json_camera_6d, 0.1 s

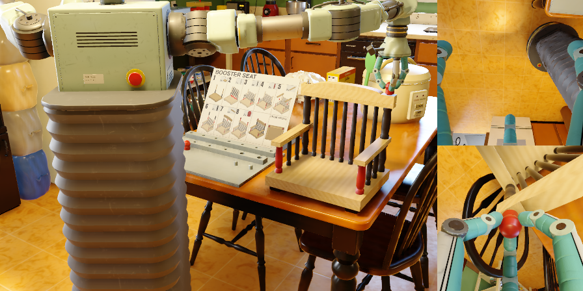R 530 -186 1463, 2 93 36, 13 -36 92, 23, tips 0 -19 146, 17 10 146, -18 10 146. L -512 -392 1714, 2 93 36, 100 -1 -2, 142, tips 0 82 147, 71 -41 147, -71 -41 147. Base. Camera 712, -2 -93 -36
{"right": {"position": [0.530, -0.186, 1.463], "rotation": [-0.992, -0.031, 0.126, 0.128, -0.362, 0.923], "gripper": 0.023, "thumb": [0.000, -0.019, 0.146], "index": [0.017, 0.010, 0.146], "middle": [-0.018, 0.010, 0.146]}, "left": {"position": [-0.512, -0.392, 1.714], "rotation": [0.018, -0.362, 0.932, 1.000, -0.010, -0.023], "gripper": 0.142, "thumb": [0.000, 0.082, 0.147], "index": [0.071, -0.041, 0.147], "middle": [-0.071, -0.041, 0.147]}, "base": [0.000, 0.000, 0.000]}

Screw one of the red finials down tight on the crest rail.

{"right": {"position": [0.530, -0.188, 1.463], "rotation": [-0.696, -0.250, 0.673, 0.718, -0.264, 0.644], "gripper": 0.009, "thumb": [0.000, -0.014, 0.144], "index": [0.010, 0.007, 0.143], "middle": [-0.011, 0.006, 0.143]}, "left": {"position": [-0.513, -0.392, 1.714], "rotation": [0.018, -0.362, 0.932, 1.000, -0.011, -0.023], "gripper": 0.142, "thumb": [0.000, 0.082, 0.147], "index": [0.071, -0.041, 0.147], "middle": [-0.071, -0.041, 0.147]}, "base": [0.000, 0.000, 0.000]}
